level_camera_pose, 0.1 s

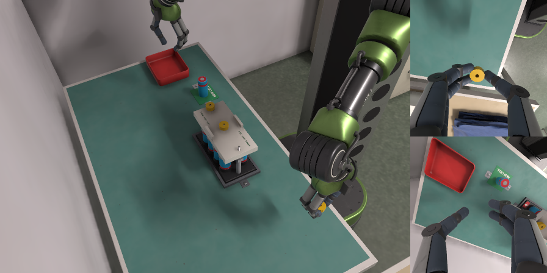R -144 653 932, 0 100 0, 87 0 -49, 35, tips 0 -26 145, 12 26 146, -12 26 146. L 217 731 403, -3 100 -2, 87 4 50, 17, tips 0 17 145, 12 -17 146, -12 -17 146. Base. Camera 1557, -4 76 64, 100 6 0
R464663483500600500587500451035t500500500i500500500m500500500 L554683351497600498587504550017t500500500i500500500m500500500 B500500500

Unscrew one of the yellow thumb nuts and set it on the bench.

L556699349500600500600500497002t500491496i500507498m500506498
